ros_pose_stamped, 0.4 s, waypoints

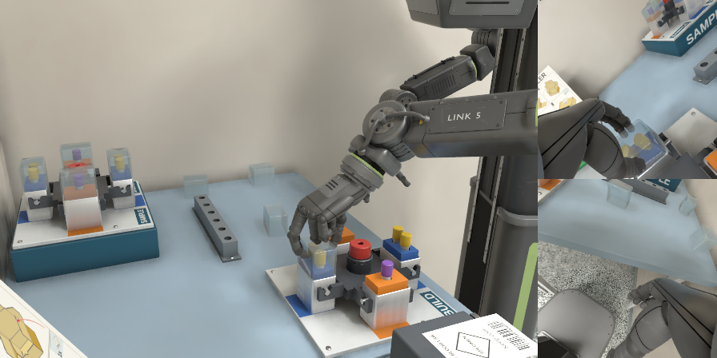R 118 -128 838, -39 22 -90, 92 1 -39, 81, tips 13 -10 103, 18 89 104, 3 90 105, -11 90 102, -24 88 86. L 318 299 924, 5 0 -100, -94 -35 -5, 34, tips 12 -14 104, 20 -61 105, 6 -61 105, -9 -36 47, -18 -35 43. Base. Camera 383 956 1287, 1 -93 -36, -100 -1 0
right_pose: {position: {x: 0.1184, y: -0.1281, z: 0.8376}, orientation: {x: -0.701, y: -0.676, z: 0.064, w: 0.218}}
right_gripper: {position: 0.0806}
right_thumb: {thumb_x: 0.0126, thumb_y: -0.0104, thumb_z: 0.1033}
right_index: {index_x: 0.0177, index_y: 0.0890, index_z: 0.1043}
right_middle: {middle_x: 0.0033, middle_y: 0.0896, middle_z: 0.1053}
right_ring: {ring_x: -0.0105, ring_y: 0.0899, ring_z: 0.1022}
right_little: {little_x: -0.0236, little_y: 0.0879, little_z: 0.0857}
left_pose: {position: {x: 0.3184, y: 0.2993, z: 0.9241}, orientation: {x: -0.821, y: 0.571, z: -0.021, w: 0.017}}
left_gripper: {position: 0.0341}
left_thumb: {thumb_x: 0.0121, thumb_y: -0.0144, thumb_z: 0.1040}
left_index: {index_x: 0.0201, index_y: -0.0609, index_z: 0.1052}
left_middle: {middle_x: 0.0057, middle_y: -0.0613, middle_z: 0.1051}
left_ring: {ring_x: -0.0089, ring_y: -0.0357, ring_z: 0.0468}
left_little: {little_x: -0.0183, little_y: -0.0350, little_z: 0.0430}
base: {forward: 0.0000, left: 0.0000, turn_left: 0.000}

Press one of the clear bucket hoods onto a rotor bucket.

right_pose: {position: {x: 0.1185, y: -0.1280, z: 0.8378}, orientation: {x: -0.701, y: -0.675, z: 0.064, w: 0.219}}
right_thumb: {thumb_x: 0.0125, thumb_y: -0.0103, thumb_z: 0.1033}
left_pose: {position: {x: 0.3183, y: 0.2994, z: 0.9320}, orientation: {x: -0.821, y: 0.571, z: -0.021, w: 0.017}}
left_gripper: {position: 0.0189}
left_thumb: {thumb_x: 0.0141, thumb_y: -0.0400, thumb_z: 0.0972}
left_index: {index_x: 0.0189, index_y: -0.0472, index_z: 0.1022}
left_middle: {middle_x: 0.0045, middle_y: -0.0476, middle_z: 0.1011}
left_ring: {ring_x: -0.0090, ring_y: -0.0359, ring_z: 0.0464}
left_little: {little_x: -0.0180, little_y: -0.0350, little_z: 0.0432}
